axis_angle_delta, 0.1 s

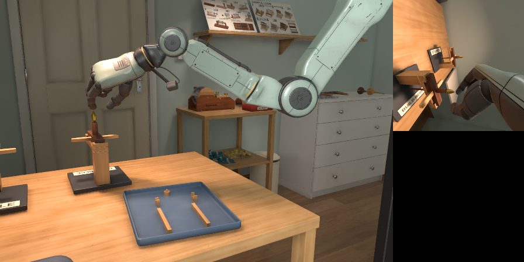R 806 -86 1018, 41 -59 -70, 87 49 9, 14, tips 19 33 148, 21 79 150, 8 52 89, -13 48 80. Base. Camera 641 797 1124, -10 -97 -20, -99 10 0

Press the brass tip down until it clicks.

position: 0.1 0.0 -0.1; rotation: -0.26 0.70 -0.66 0.1; gripper: 1.3; thumb: 0.0 0.0 0.0; index: -0.1 -0.1 0.0; middle: 0.0 0.0 0.0; ring: 0.0 0.0 -0.1
base: 0.0 0.0 0.0
